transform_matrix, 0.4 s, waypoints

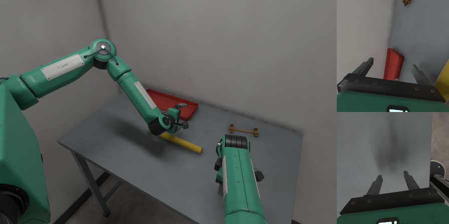R 654 -253 952, 0 1 -100, -91 -41 -1, 62. L 736 132 981, 83 38 -41, -38 -17 -91, 110. Base. Camera 279 -504 1627, 40 68 -62, 84 -54 -4
right matrix: 0.415 -0.910 0.004 0.654 -0.910 -0.415 0.010 -0.253 -0.008 -0.007 -1.000 0.952; gripper: 0.062
left matrix: 0.417 -0.378 0.827 0.736 -0.909 -0.172 0.380 0.132 -0.001 -0.910 -0.415 0.981; gripper: 0.110
base: 0.000 0.000 0.000

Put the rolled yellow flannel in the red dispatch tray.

right matrix: 0.415 -0.910 0.003 0.655 -0.910 -0.415 0.009 -0.253 -0.007 -0.007 -1.000 0.953
left matrix: 0.416 -0.596 0.687 0.721 -0.909 -0.271 0.316 0.126 -0.002 -0.756 -0.655 0.987
